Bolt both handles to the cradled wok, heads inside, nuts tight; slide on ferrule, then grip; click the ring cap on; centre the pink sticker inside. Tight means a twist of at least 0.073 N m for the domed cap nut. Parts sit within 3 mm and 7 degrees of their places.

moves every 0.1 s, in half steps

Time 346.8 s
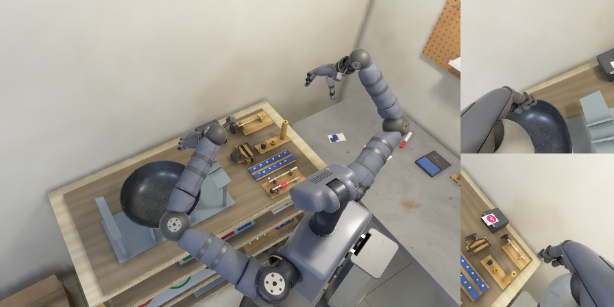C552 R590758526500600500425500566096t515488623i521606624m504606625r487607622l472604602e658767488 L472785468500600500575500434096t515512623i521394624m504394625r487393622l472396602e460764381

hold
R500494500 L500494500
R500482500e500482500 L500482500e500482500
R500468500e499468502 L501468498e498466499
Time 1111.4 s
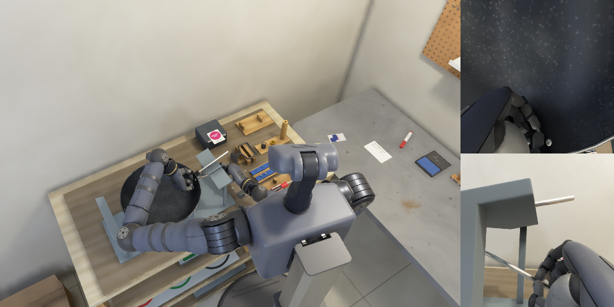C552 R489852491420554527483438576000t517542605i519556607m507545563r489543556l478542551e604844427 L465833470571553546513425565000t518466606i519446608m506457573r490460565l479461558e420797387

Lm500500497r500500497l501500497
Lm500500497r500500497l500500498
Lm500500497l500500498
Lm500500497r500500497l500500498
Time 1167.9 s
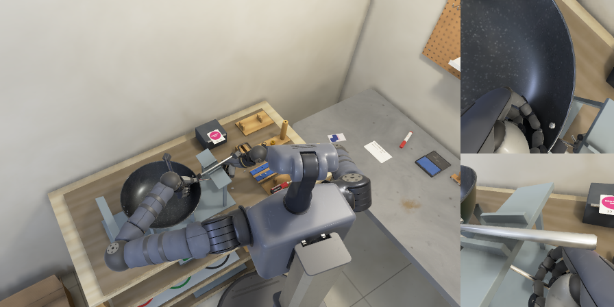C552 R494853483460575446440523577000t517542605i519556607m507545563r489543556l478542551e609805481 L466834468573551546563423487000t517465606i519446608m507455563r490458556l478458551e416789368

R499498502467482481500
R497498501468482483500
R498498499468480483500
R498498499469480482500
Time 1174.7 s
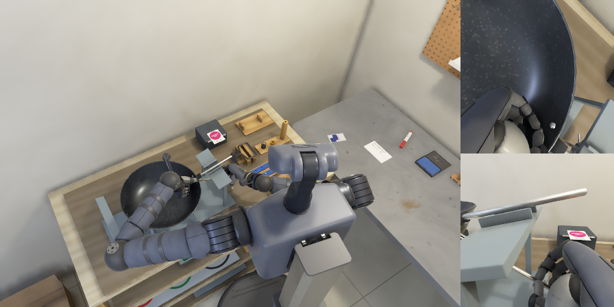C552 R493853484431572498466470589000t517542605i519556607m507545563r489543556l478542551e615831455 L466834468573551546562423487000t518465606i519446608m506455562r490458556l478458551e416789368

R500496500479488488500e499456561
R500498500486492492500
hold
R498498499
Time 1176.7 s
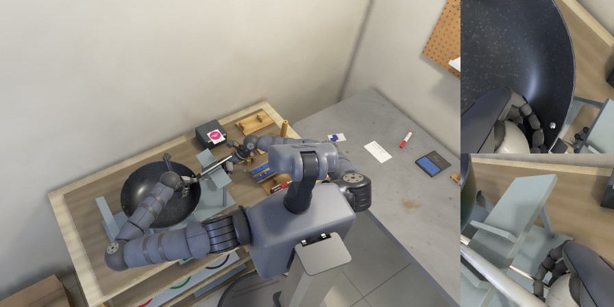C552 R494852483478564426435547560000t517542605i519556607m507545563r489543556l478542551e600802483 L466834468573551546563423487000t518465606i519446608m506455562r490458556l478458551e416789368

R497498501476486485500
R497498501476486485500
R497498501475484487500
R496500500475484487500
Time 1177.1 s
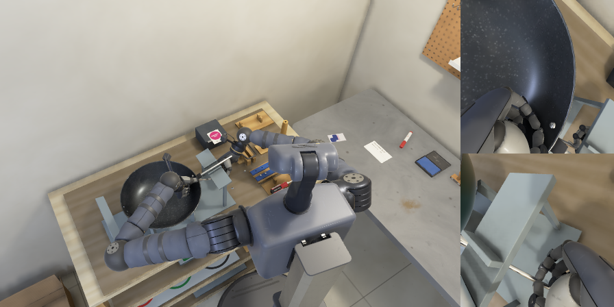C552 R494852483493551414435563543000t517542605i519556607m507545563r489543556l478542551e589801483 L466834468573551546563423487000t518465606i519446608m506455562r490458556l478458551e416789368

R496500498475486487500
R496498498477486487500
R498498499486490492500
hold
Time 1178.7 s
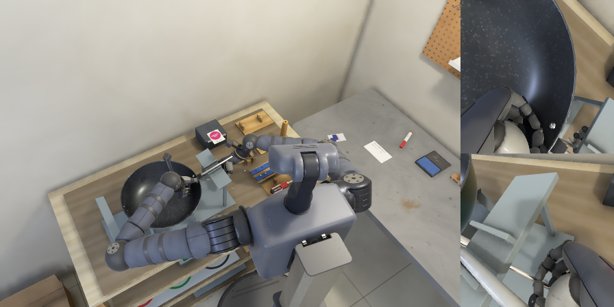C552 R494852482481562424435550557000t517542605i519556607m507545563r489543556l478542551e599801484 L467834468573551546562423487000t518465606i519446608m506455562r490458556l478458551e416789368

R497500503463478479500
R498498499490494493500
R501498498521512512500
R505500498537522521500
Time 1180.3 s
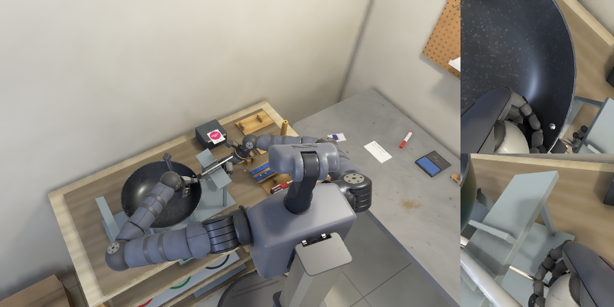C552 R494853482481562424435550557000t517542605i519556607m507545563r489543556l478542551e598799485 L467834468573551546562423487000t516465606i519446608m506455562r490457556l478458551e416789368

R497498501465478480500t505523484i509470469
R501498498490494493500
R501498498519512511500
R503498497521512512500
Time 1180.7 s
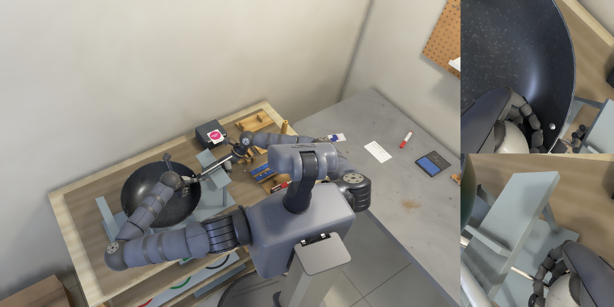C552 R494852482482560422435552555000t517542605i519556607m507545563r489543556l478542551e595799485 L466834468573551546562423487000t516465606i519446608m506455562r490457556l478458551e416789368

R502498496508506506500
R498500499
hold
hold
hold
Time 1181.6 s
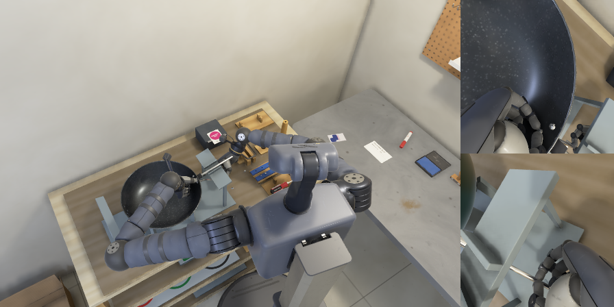C552 R494852482496548412436566539000t517542605i519556607m507545563r489543556l478542551e585798484 L466834468573551546562423487000t516465606i519446608m506455562r490457556l478458551e416789368

R499498497477486487500
hold
hold
R502498501
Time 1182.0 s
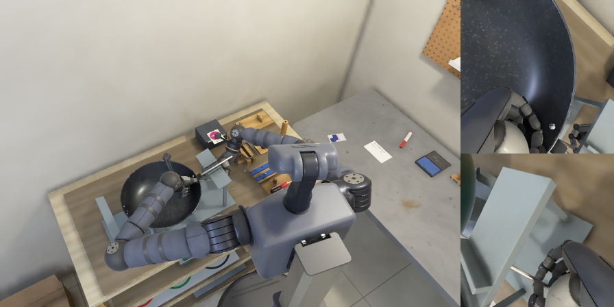C552 R495852481504539408437573528000t517542605i519556607m507545563r489543556l478542551e577798482 L466834468573551546562423487000t516465606i519446608m506455562r490457556l478458551e416789368

R499498502
R497496501501498498500
R497494503503498499500
R497496501503498499500
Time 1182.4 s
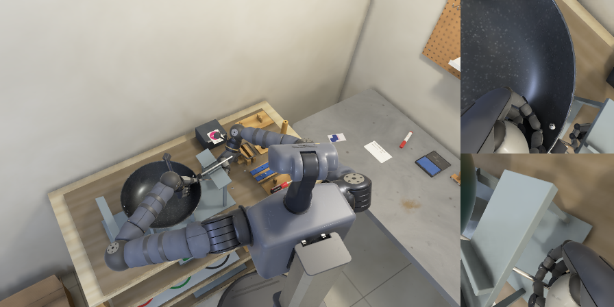C552 R494851482505540408438573528000t517542605i519556607m507545563r489543556l478542551e576797482 L466834468573551546562423487000t516465606i519446608m506455562r490457556l478458551e416789368

Lt502494497i501504498
hold
R500500500
L500500500496498498500t501496498i501503498
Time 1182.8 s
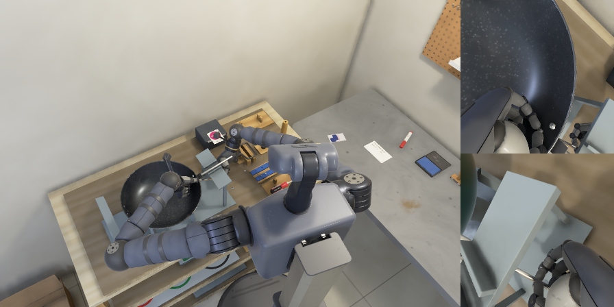C552 R494851482506540409438573528000t517542605i519556607m507545563r489543556l478542551e576797482 L466834468573551546562423487000t517465606i519446608m506455562r490457556l478458551e416789368

L500498500475484487500t500499499i500501499
L498498499451470473500t500501500i500499500
L498498499438464468500t499502500i499498500
R499500502504502502500 L500496500434462466500t500504500i499496500
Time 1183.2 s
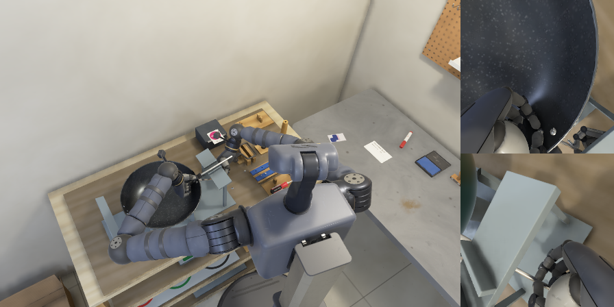C552 R494851482506540409438573528000t517542605i519556607m507545563r489543556l478542551e576797482 L466833468573553544548415522001t517466606i519445608m506455562r490457556l478458551e417793377

R502500501517510510500 L501496498445468471500t500503500i499494500m500501503r500501502l500501501e508510554
R503500499533520519500e590500523 L501498498459476479500t501500500m500501506r500500504l501503503
R505498498540526523500 L503498499466480483500r500501504l501502505
R505496498540526523500 L503498499468482483500m500500506r500503504
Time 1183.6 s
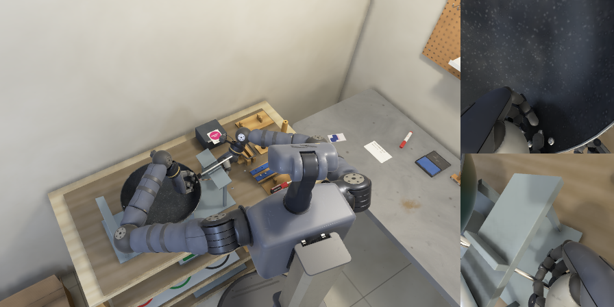C552 R494852483489558419435557550000t517542605i519556607m507545563r489543556l478542551e591797486 L466833467574554540524423559005t517467606i518439608m506456567r490458560l479461554e419795386

R502498496539524524500 L500498500479488488500m500500502r500502504l500500502
R499500497538524524500e558486507 Lm500500502r500501505l500500502
R500500496536524523500 L500500500498500499500m500500502
R502498495537522521500 Ll500500502
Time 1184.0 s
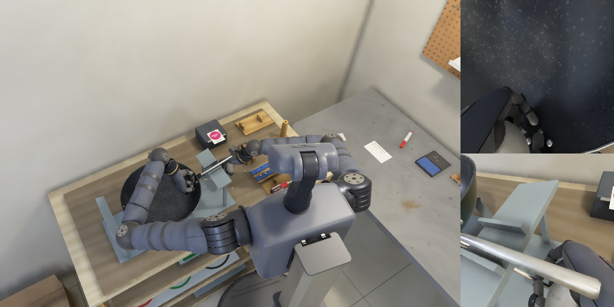C552 R493852483465574443439528574000t517542605i519556607m507545563r489543556l478542551e605795487 L466833467575554539517428567004t517467606i518439608m506456571r490460565l478461557e420796388

R501500494538522522500e539558467 Lm500500502
R499498497539524524500e536600439 Lm500500502l500500502
R498500499541526525500e530624413 Lm500500502
R500502500541528525500e521628391 Lm500500502
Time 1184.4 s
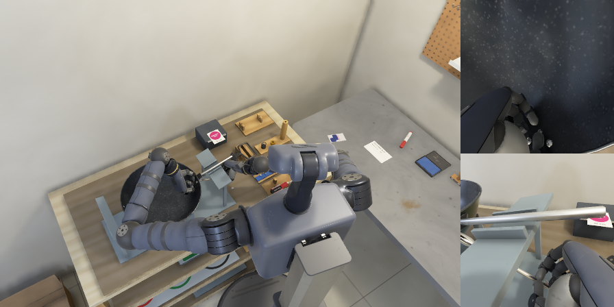C552 R492852483444578473451495587000t518542605i519556607m507545563r489543556l478542551e613813475 L467833467575554539517428567004t517467606i518439608m506456573r490460566l478461559e420796388

R502502501541528525500e510614381
R502504501540526523500 L500500500
R502504501538526522500
R500504500537524521500 L502502501
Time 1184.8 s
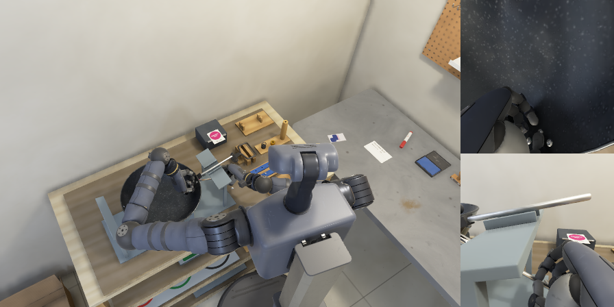C552 R492852484429570507471462588000t518542605i519556607m507545563r489543556l478542551e614833452 L466833467575554539517428567004t517467606i518439608m506456574r490460566l478461559e420796388

R500504500537524521500e480552394 L502502501
R500504500533522519500e473544394
R501504498519512511500 L502500501
hold
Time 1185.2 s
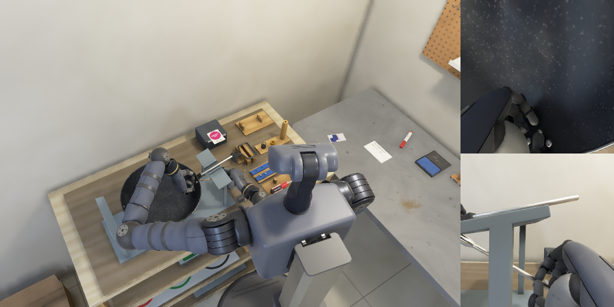C552 R492852485423557530489441580000t518542605i519556607m507545563r489543556l478542551e610842432 L467833467575554539517428567004t517467606i518439608m506456574r490460566l478461559e420796389

hold
R501500503
hold
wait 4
L502502501499500502500
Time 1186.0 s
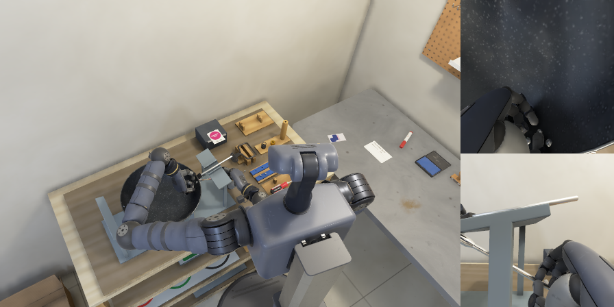C552 R492852485423556531489441580000t518542605i519556607m507545563r489543556l478542551e610842432 L467833467575554539517428567004t517467606i518439608m506456574r490460566l478461559e420796389

L504502502
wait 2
L504500502
L504500500
Li500501500
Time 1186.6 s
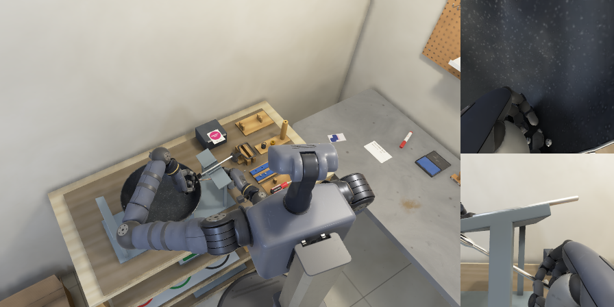C552 R492852485423556531489441580000t518542605i519556607m507545563r489543556l478542551e610842432 L467833467574555539518428567004t517466606i518439608m506456574r490460566l478461559e420796389

Lt501500501
hold
L502500501
Lt500501501
Lt500497500i501504500
Lt500496500i501505500
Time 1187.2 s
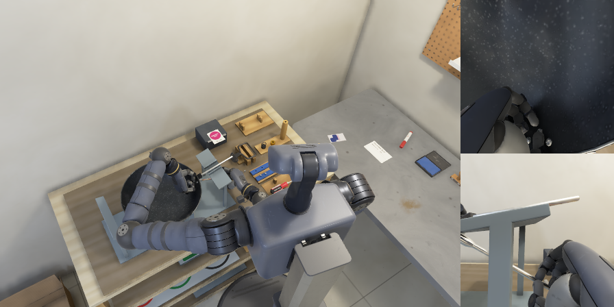C552 R492852485423556531489441580000t518542605i519556607m507545563r489543556l478542551e610842432 L467833467574554539518428567001t518465606i519442608m506456574r490460566l478461559e420796389

hold
Lt500502500i500505500
Li500505500
Lt500500499i500501499
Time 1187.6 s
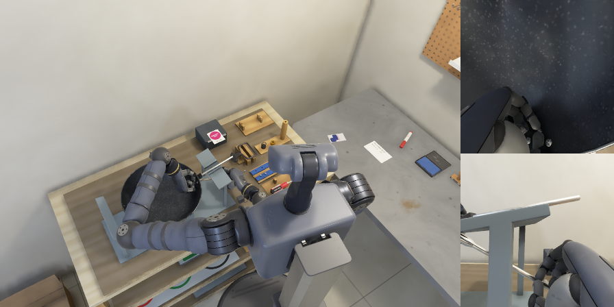C552 R492852485423556531489441580000t518542605i519556607m507545563r489543556l478542551e610842432 L467833467574555538518428567000t517466606i519447608m506456574r490460566l478461559e420796389

L502500501t500495498i500501498m500500497r500500498l501500498
Lt501495498r500500497
R500500500501502498500 Lt501494498i501503499m500500497l501499497
R500500500 Lm500500497r500500497
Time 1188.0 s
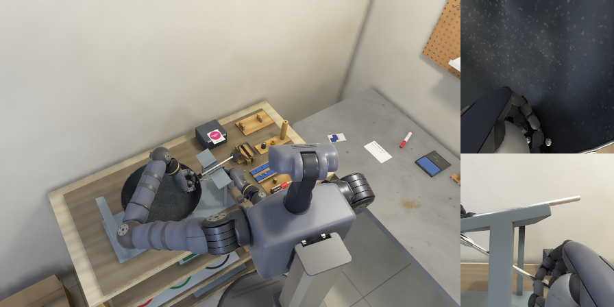C552 R492852485424557532489441580000t518542605i519556607m507545563r489543556l478542551e610842432 L467833468574555539518428567000t518465606i519446607m506456571r490460563l479460557e420796389

R500500500500500500500 Lm500500497r500500497l501500498
Lm500500497l500500498
Lm500500497r500500497l500500498
Lm500500497l500500498
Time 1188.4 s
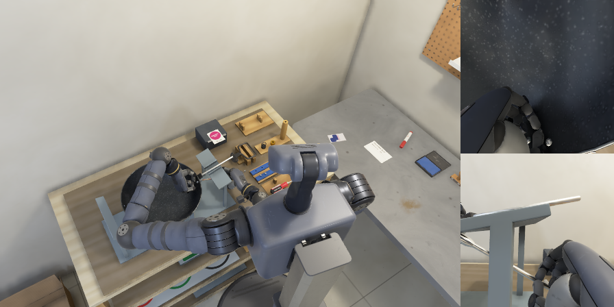C552 R492852485424556531489441580000t518542605i519556607m507545563r489543556l478542551e610842432 L467833468574555538518428567000t518465607i520447607m507456567r491460560l479460554e420796389

Lm500500497r500499497l500499498
L500502500505504502500t501494496i500504498m500500497l500499498
L500502500533522519500t501493496m500499498r499499498
L500504500562538537500r499499499l500499499
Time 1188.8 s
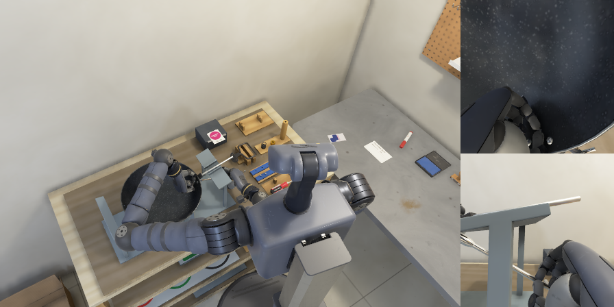C552 R492852485424556531489441580000t518542605i519556607m507545563r489543556l478542551e610842432 L467833468573555540532421552000t518465606i519447607m507455564r490459557l479459552e419795387

L498502499576546545500t501492496i501504498
L498502499574546544500m500500499r500498499
L500500500547530528500
L502500501517510510500
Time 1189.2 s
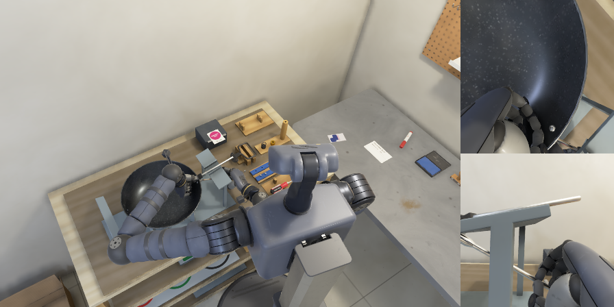C552 R492852485424556531489441580000t518542605i519556607m507545563r489543556l478542551e610842432 L467833468570555544560420505000t518462605i520450606m507455563r490457556l478458551e417791375

Lt500493497i500504499l500500499
Lt500498500i500501501m500500501l501500500
Lt500498500i500501500m500500502r500501502l500501501
Lt500497499i500502499
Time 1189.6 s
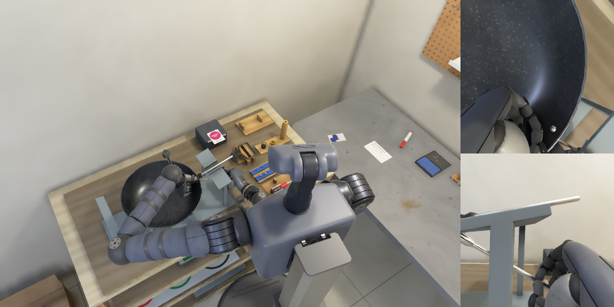C552 R492852485424556531489441580000t518542605i519556607m507545563r489543556l478542551e610842432 L467833468570556545560420505000t518461605i520449606m507455564r490458557l478459552e416791374

L500500500502502496500t500499500i500499500m500500502r500502502l501501502
L498500499501502492500t500503501i499494501m500500504r500501504l501502503
L496500498493496490500t500506501i499491501m500500506l500500504
L498498499483490488500i499492501m500501507r500502504l500501503
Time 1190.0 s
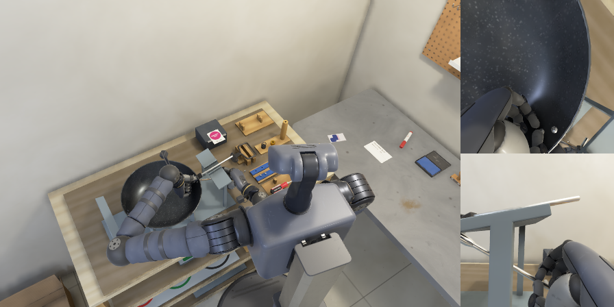C552 R492852485424556531489441580000t518542605i519556607m507545563r489543556l478542551e610842432 L466833467572553544555417508001t518465606i519442607m507456569r490459561l478460556e416791373

L500498500479488488500r500502504
L502500501481488489500m500501504l500500502
L504500500488492492500r500500502l500500502
L502500501r500499501
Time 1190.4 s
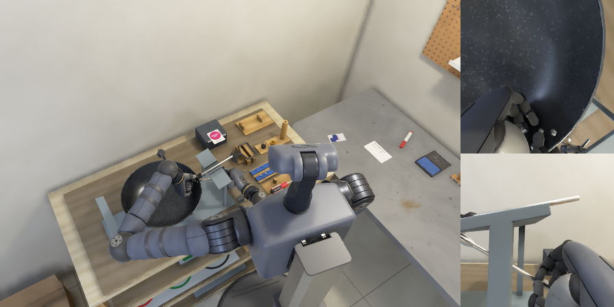C552 R492852485424556531489441580000t518542605i519556607m507545563r489543556l478542551e610842432 L467833468573553544548415522003t518467606i518439608m507457574r490461565l478461558e417792377

Lr500499501l501500502
hold
hold
L502500501
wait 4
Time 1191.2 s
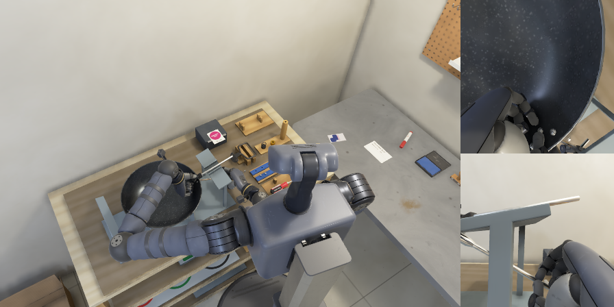C552 R492852485424556531489441580000t518542605i519556607m507545563r489543556l478542551e610842432 L467833468573553544548415521003t518467606i518439608m507457574r490460566l479461560e417793377

L502502501
hold
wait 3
R501500503 L502498501t499500501
hold
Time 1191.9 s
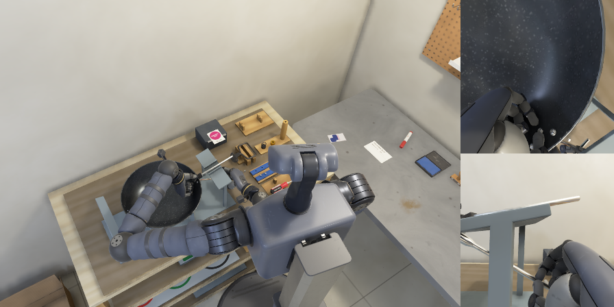C552 R492852485424556531489441580000t518542605i519556607m507545563r489543556l478542551e610842432 L467833468573553544548415521003t518467606i518440608m507457574r490460566l479461560e417793377

hold
hold
hold
L502502501501500498500
hold
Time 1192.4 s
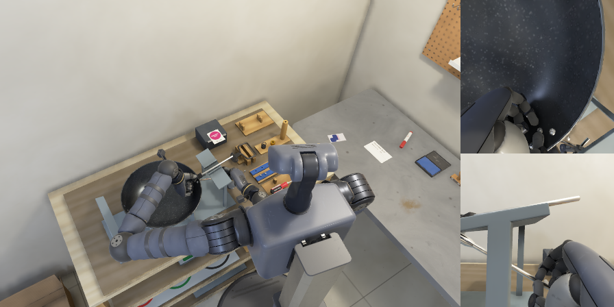C552 R492852485424556531489441580000t518542605i519556607m507545563r489543556l478542551e610842432 L467833468573552544548415521003t517466606i518440607m507457574r490460566l479461560e417793377

hold
Lt500497500i500504500
Lt500496500
Li500505500
Lt500502500i500505500
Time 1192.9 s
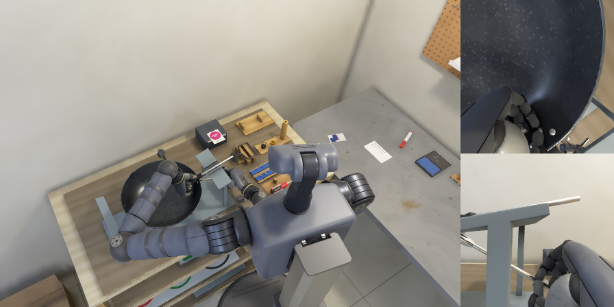C552 R492852485424556531489441580000t518542605i519556607m507545563r489543556l478542551e610842432 L467833468573552544548415521000t517464607i519444608m507457574r490460566l479461560e417793377

hold
Lt500502500i500500499
Lt500498499i500501499m500500499l500500499
Lt501495498i501504498m500500497r500500497l500500497
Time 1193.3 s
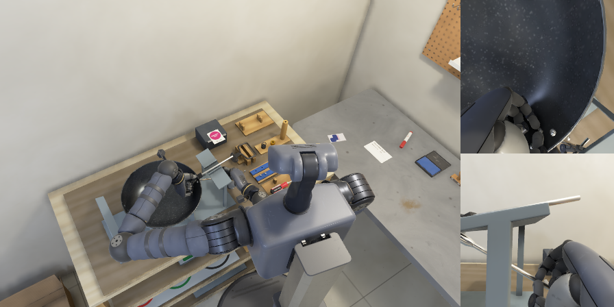C552 R492852485424556531489441580000t518542605i519556607m507545563r489543556l478542551e610842432 L467834468573552544548415521000t517465606i519446607m507457574r490460566l479461559e417793377

Lt501495498
Lm500500497r500500497l501500497
Lm500500497r500500497l501499498
Lm500500497r500500497l501499498
